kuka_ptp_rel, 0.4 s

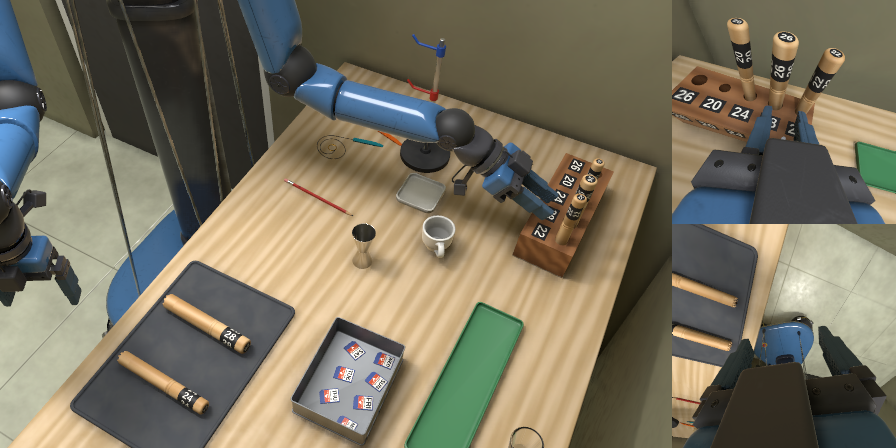R joints -14 18 94 0 -113 14, 522 -103 949, 0 0 -100, 0 -100 0, 94. L joints 65 7 84 0 -31 0, 326 752 915, 36 79 -50, 91 -41 0, 34. Torso joints 752. Base. Camera 1070 348 1793, -63 2 -78, 3 100 0

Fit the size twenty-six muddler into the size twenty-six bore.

R: PTP_REL {A1 0.10, A2 -0.06, A3 0.09, A4 0.05, A5 -0.01, A6 -0.08}
L: PTP_REL {A1 3.26, A2 0.13, A3 1.01, A4 9.01, A5 -1.72, A6 -10.36}
L: GRIP(37.5)
